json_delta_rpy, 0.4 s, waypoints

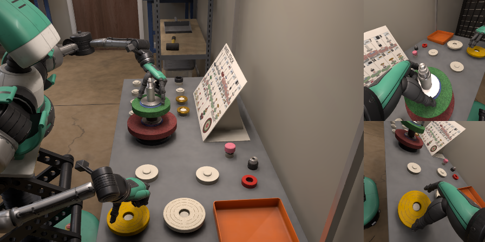R 369 -367 857, -12 13 -98, 74 67 0, 96, tips 15 -12 123, 23 105 125, 6 106 125, -10 40 66, -21 39 60. L 504 85 952, -29 -38 -88, -79 61 0, 61, tips 15 5 125, 15 -97 126, 7 -45 64, -10 -43 56, -22 -41 51. Base. Camera 371 -1066 1574, 18 83 -53, 98 -21 0

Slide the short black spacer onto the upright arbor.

{"right": {"position": {"x": 0.0, "y": 0.1, "z": 0.0}, "thumb": {"thumb_x": 0.7, "thumb_y": -0.2, "thumb_z": 0.4}, "index": {"index_x": 0.0, "index_y": 1.1, "index_z": -0.1}, "middle": {"middle_x": -0.5, "middle_y": 0.0, "middle_z": 0.0}, "ring": {"ring_x": 0.0, "ring_y": 0.1, "ring_z": 0.0}, "little": {"little_x": 0.2, "little_y": 0.0, "little_z": 0.2}}, "left": {"position": {"x": 1.4, "y": 3.6, "z": 3.6}, "grip": 0.70, "thumb": {"thumb_x": 0.1, "thumb_y": 4.6, "thumb_z": -1.1}, "index": {"index_x": 0.0, "index_y": -5.5, "index_z": -1.0}, "middle": {"middle_x": 0.0, "middle_y": 1.4, "middle_z": 10.1}, "ring": {"ring_x": 0.0, "ring_y": 2.1, "ring_z": 8.8}, "little": {"little_x": 1.1, "little_y": 1.6, "little_z": 5.6}}, "base": {"forward": 0.1, "left": 0.0, "turn_left": 0.0}}
